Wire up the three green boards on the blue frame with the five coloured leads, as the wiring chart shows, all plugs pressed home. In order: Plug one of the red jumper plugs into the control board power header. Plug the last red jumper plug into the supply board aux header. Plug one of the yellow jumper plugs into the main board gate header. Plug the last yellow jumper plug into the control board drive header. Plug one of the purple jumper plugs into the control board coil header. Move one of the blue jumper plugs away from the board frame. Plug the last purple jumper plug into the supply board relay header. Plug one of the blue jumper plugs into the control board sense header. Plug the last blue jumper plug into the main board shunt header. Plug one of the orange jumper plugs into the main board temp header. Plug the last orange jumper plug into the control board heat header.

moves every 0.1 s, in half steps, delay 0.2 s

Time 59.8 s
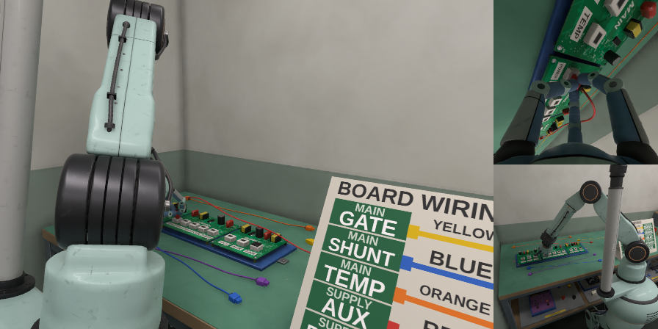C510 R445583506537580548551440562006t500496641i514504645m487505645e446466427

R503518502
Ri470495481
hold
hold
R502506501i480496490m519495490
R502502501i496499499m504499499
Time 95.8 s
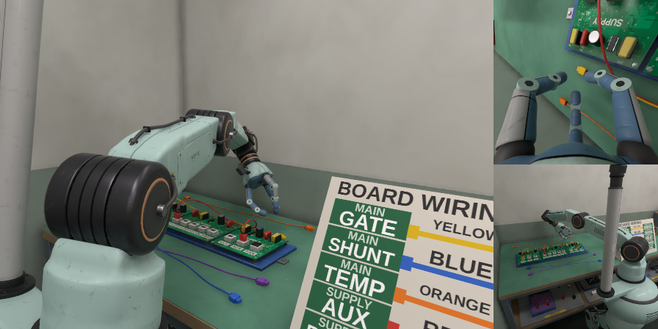C510 R518578499538573443460568561033t500476647i521512647m479512647e478519450

R499508502
R499504502
hold
hold
hold
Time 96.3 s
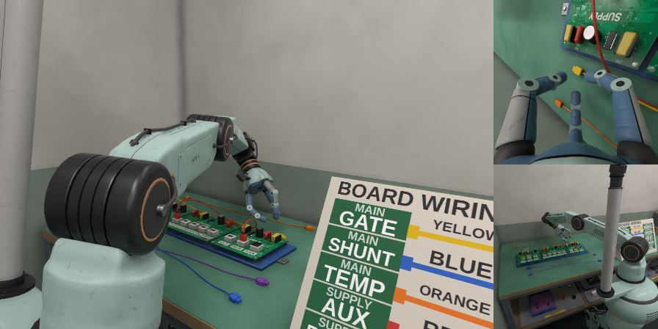C510 R518581499538573443460569561033t500476647i521512647m479512647e477520451

R504504495498498499500
R508512489498496499500
R517526478498494499500
R524538468498492499500
R519536472499492502500
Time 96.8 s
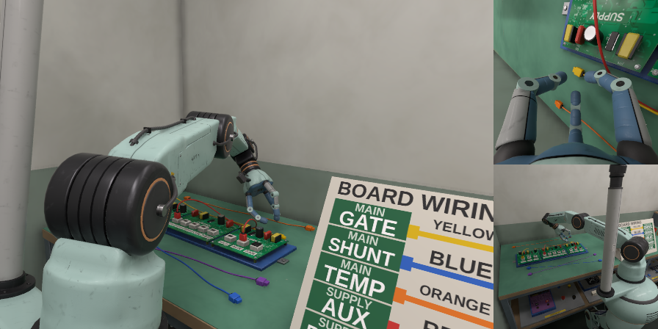C510 R519583497539572443460569560033t500476647i521512647m479512647e478518450

R512528481499494502500
R507520490
R504516495
R502510497
R502508497
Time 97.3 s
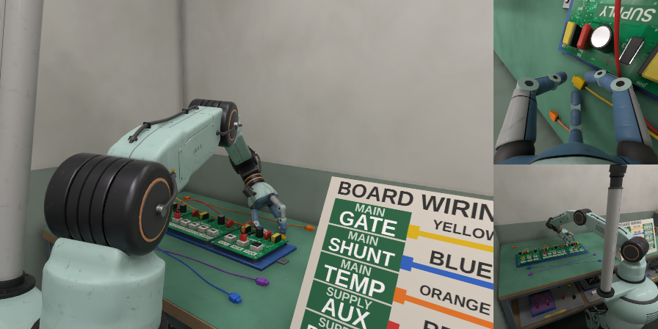C510 R523591492543571444457570557032t500476647i521512647m479512647e480512449

R501508498i502503501
Ri503504501
hold
Ri505505501
Rt500503500i500502502m502500501
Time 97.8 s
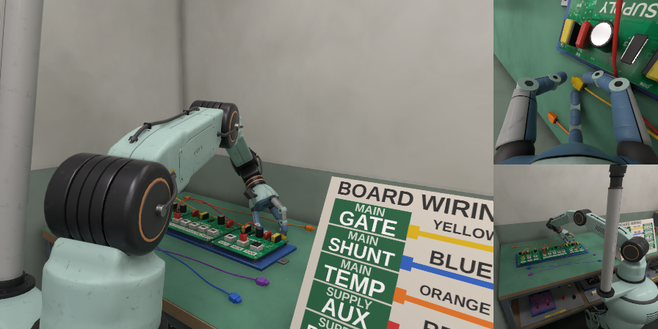C510 R523592492542572444456570557029t500476647i518510646m480511646e481513449

Rt500508500i496498501m506497500
Rt500511495i488493494m514493493
Rt500523488i473484482m528485482
R500500500t500530480i463479467m538480468
Rt500522485m536484470
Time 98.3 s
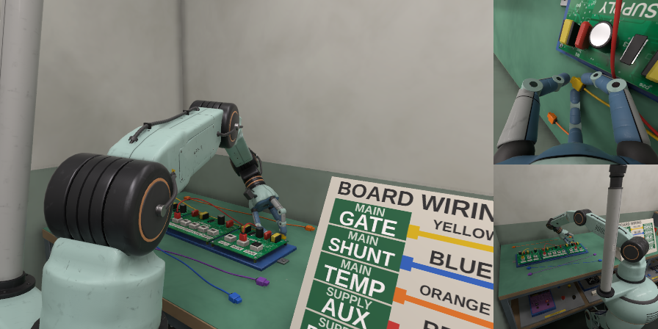C510 R523592491542572444456570557018t500483646i515508646m484508646e480513449

Rt500516490i465485471
R500494500t500515490m536485470
R500488500
R500480500i464485470m537485470
R500476500
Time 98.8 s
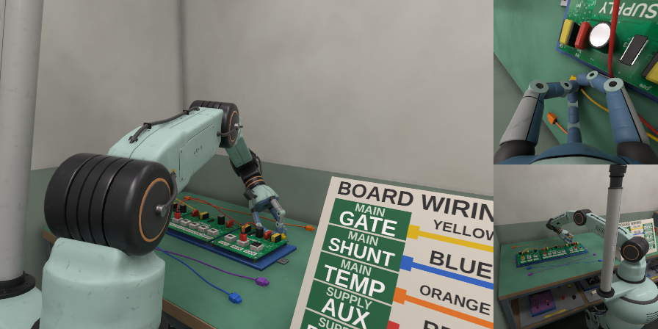C510 R523592491542571444457570557005t500497638i513502643m485502644e480512448

R500470500
R500468500
R500478500
hold
R500498500
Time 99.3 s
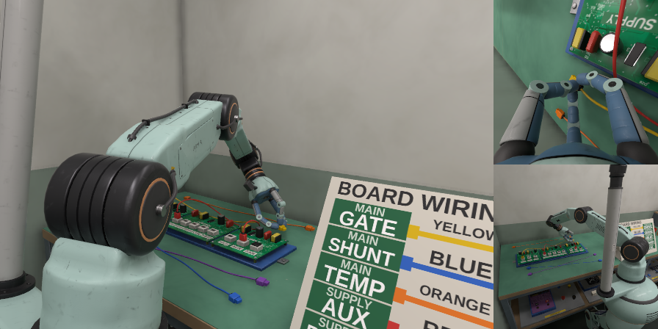C510 R523585491542572444456570557005t500497639i513502644m486502644e480508447

hold
Ri465485471m536486470
R497490500505504496500t500512493i468487476m533487475
R494474501512506491500t500510494i470488479m531489478
R483464502522512487500t500509495i472489480m529490480
R471460506530518483500t500508495i473489481m528490481
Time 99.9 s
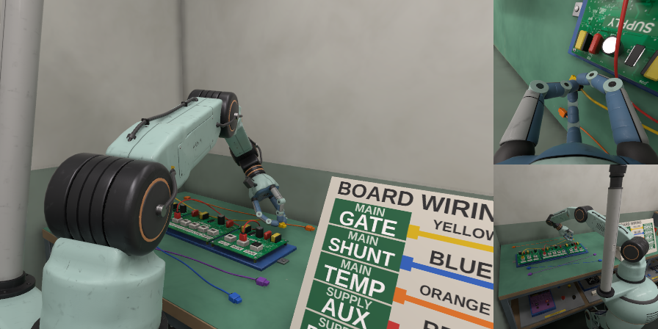C510 R523583491543572445458570558005t500497639i513502644m486502644e480506447

R457460510540520480500t500507496i473490482m527490482
R445462514548522479500i474490483m527491483
R438466513553524482500t500506496
R435472514555524486500
R434478511554524491500i475491483m526491483
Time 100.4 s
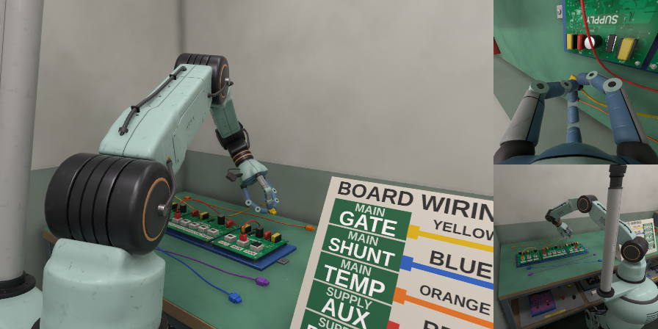C510 R514573494548579462480552583005t500497640i513502645m485502645e474486440

R432480507556524495500
R430482503556524499500i475491484m526492484
R430486500558524503500
R430492497557522508500
R426494495556522512500
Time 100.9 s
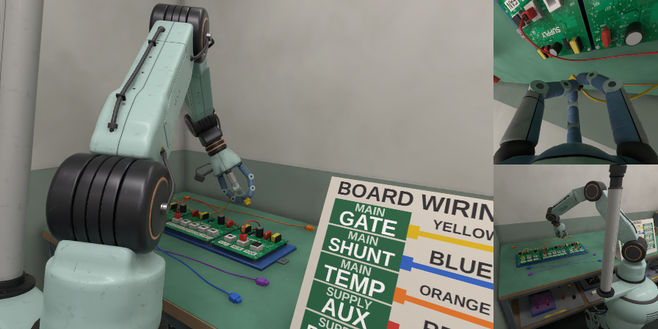C510 R496567497550587495504503600005t500496640i513502645m485502645e466466427

R429496492552524514500
R430500490550524517500
R434506491544522521500
R437508490539520522500
R444516491533520522500
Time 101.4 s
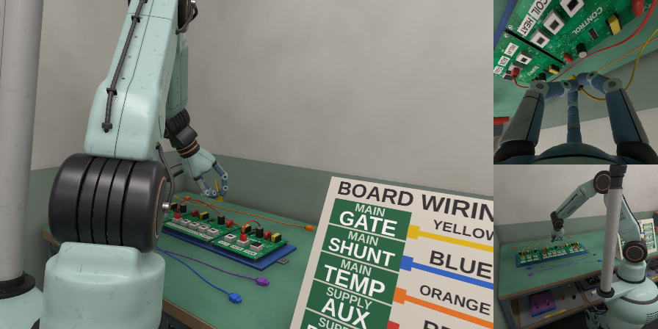C510 R476566497544585530527456586005t500496640i513502645m485502645e461455415

R450524493530518523500
R464534495522514517500
R478540496513510512500
R491540498507506508500
R497532500
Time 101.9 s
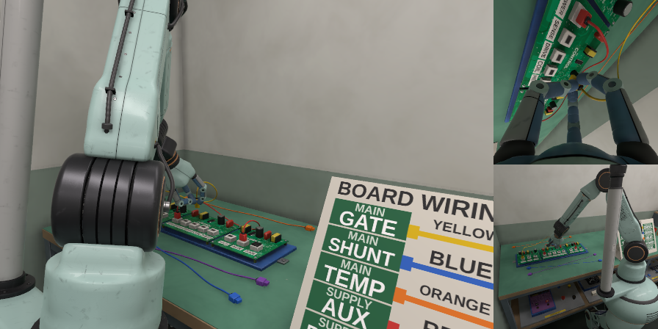C510 R461571495535581548549441564005t500496640i513502645m485502645e457454413

R500522500
R501514498
R503508500
R502506501
hold
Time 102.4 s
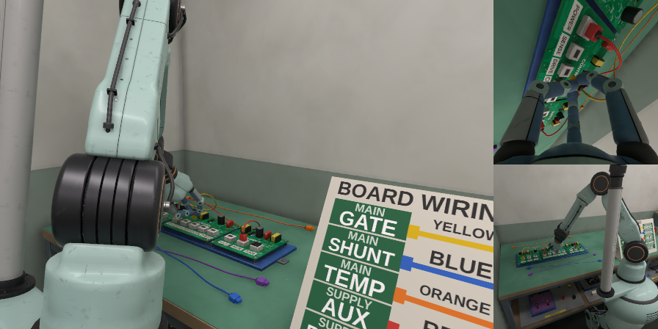C510 R460579495533580549553441561005t500496640i513502645m485502645e456457418

hold
hold
R498506499504500498500
R497512498507500498500
R498512499
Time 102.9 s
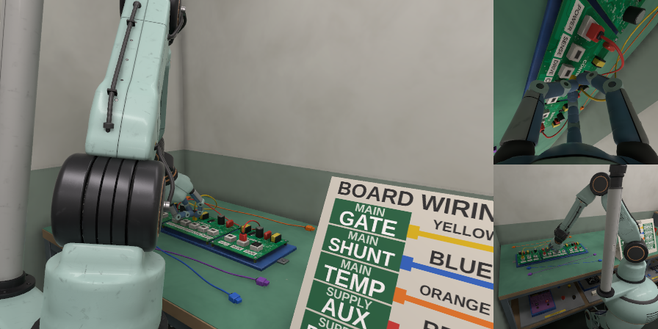C510 R460580495533580549553441561005t500496640i513502645m485502645e456458418

R500508500
R500508500
R500508500
R500506500
R500506500
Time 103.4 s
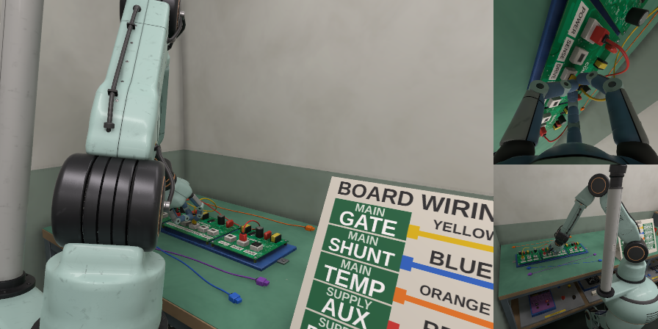C510 R460582495534578552552438559005t500496640i513502645m485502645e455459420

R502510501
R502512501
R502514501t500505498m525491484
R500516503
R500520503
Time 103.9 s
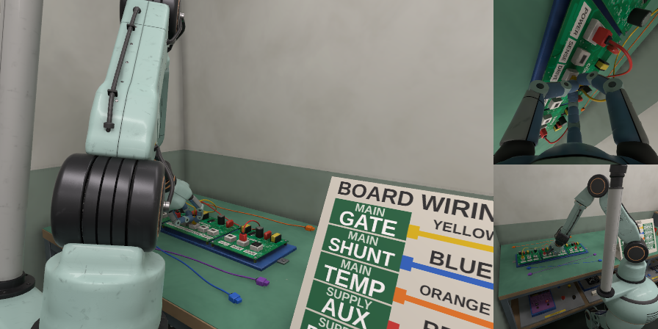C510 R460583495534578552552438559005t500497639i513503645m485503645e455460421

R502522504
hold
hold
Ri476490484
hold
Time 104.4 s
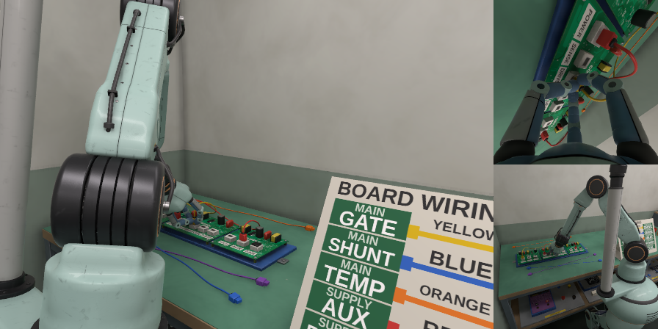C510 R460585495534578552552438559005t500497639i513504645m485503645e455461422

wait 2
R502508504t500503498i481492489m520493489
R500504503t500501499i493497497m507497497
R502502501t500499500i501501500m499500500
R502498501t500497500i502502500m498502500
R502496501t500495501i504503500m496503500
R500492503t500485505i506506501m494507501
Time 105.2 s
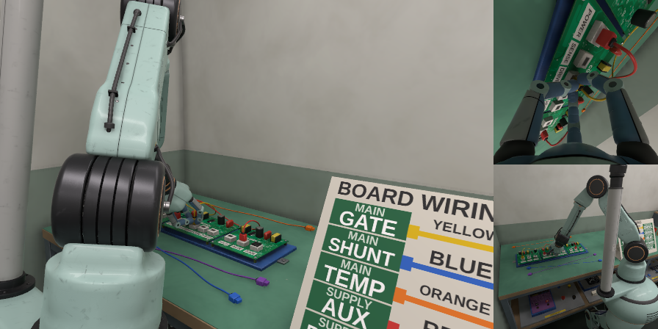C510 R460585495534578552552438559007t500497639i514504645m484503646e455461422

R500484500t500485506i506507501m496507501
R498474499t500487505i504505501m498505501
R500462500
R500454500498500499500t500496501m500501500
R502454494494496495500
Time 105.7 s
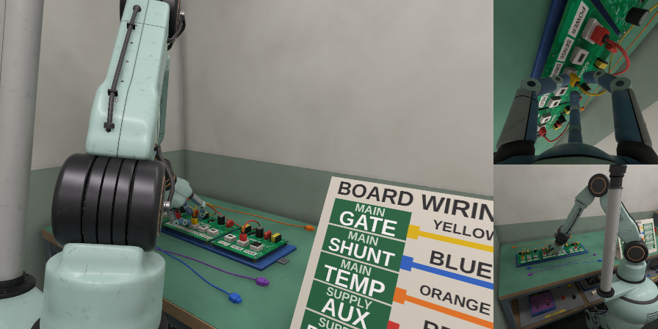C510 R460581495534578552552438559029t500480645i521511646m479511646e455459419

R506456489489490492500m500501500
R514462478480484487500
R521470466470478483500
R526478455466474479500
R530486447461472478500
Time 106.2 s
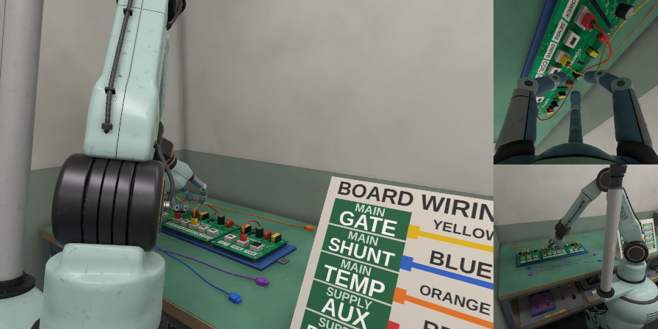C510 R461569492536581547544441568032t500476646i521511646m479512647e457452410

R532492444458470479500
R535498444456468479500
R533500442454468478500
R533500442453470480500
R533500442453470482500
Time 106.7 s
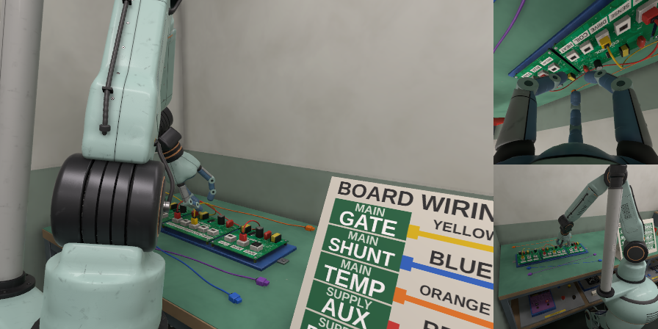C510 R470566477541587528512464593032t500476646i521511646m479512647e460448403

R534500445454470485500
R532500444452470484500
R531502446451470486500
R532502444450472487500
R534502445451472488500
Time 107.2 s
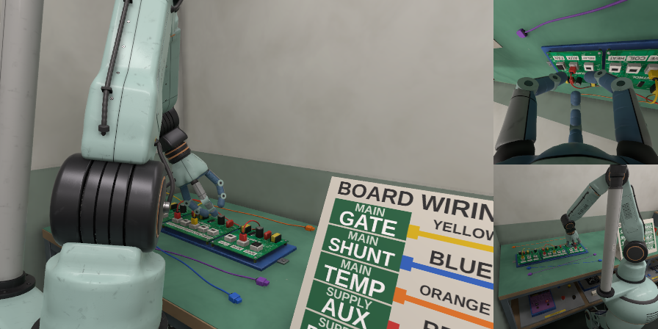C510 R479566461551586504480507598032t500476646i521511646m479512647e461448402

R534504445450472490500
R531506446449472492500
R531512448449472494500
R533520450451472496500
R529532454450474497500
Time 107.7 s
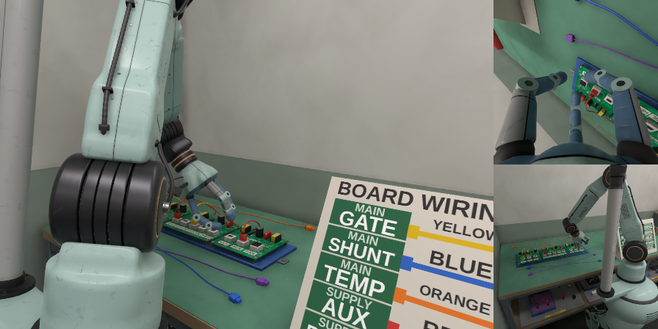C510 R489567444562576479457555571032t500476646i521511646m479512647e462450407

R526540462451474498500
R522546474461480498500
R514546485474488501500
R508538493487494500500
R501528498
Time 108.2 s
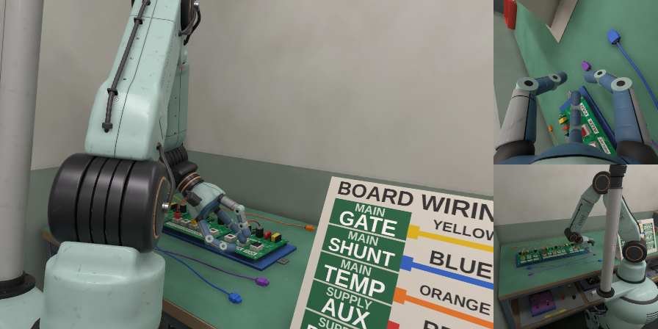C510 R496575434569563466446577534032t500476646i521511646m479512647e462458418

R500520500
R500514500
R499508502
R499504502
R500502500
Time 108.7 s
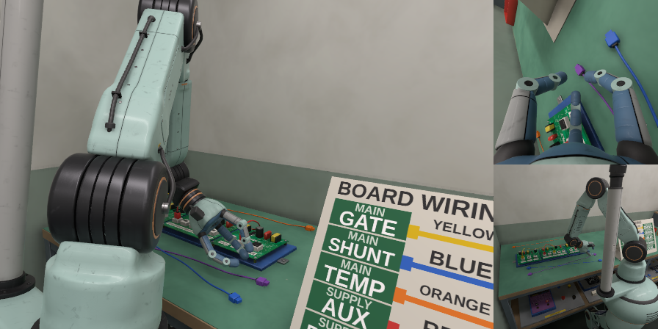C510 R497583433570561464446579528032t500476646i521511646m479512647e462464425

hold
hold
R508506496
R519512492
R534522485499498502500
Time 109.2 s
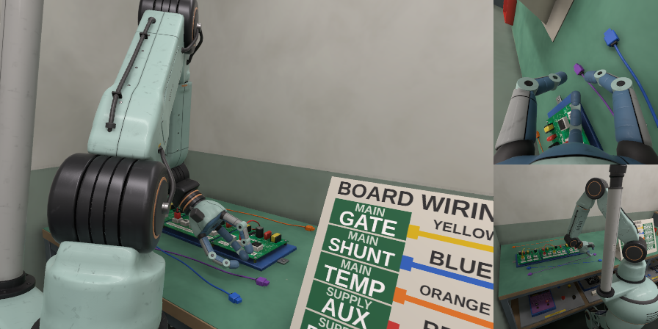C510 R497583433570562464445579529032t500476646i521511646m479512647e462464425

R542532481
R535532484500498500500
R520524490
R510518493
R508512496
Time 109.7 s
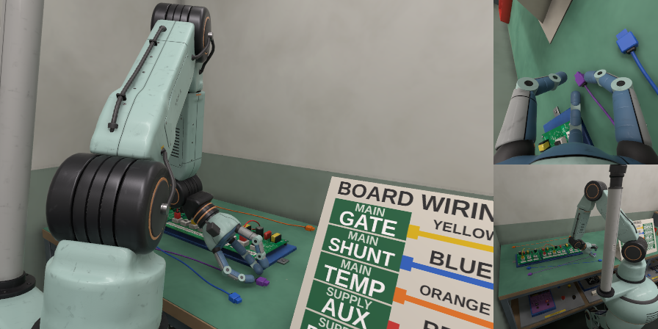C510 R506590429570562465445579527032t500476646i521511646m479512647e467468428

R504508498
R503506500
Ri500501501
R501504498i500502501m499503501
Ri500503501
Ri500504501m499504501
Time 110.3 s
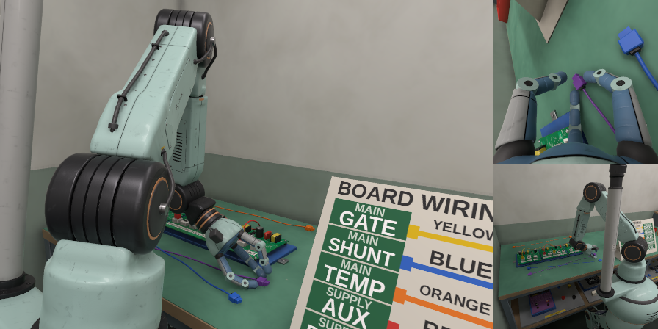C510 R507593429570562465445579528031t500476646i521510646m479509646e469470430

Rt500505500i495500501m504501501
Rt500511501i490497501m510497501
Rt500508500i492498500m508498500
Rt500508496i487495494m512495494
Rt500517489i475487483m525488483
Rt500525483i465482471m535482472
Rt500522485i463482468m537483469
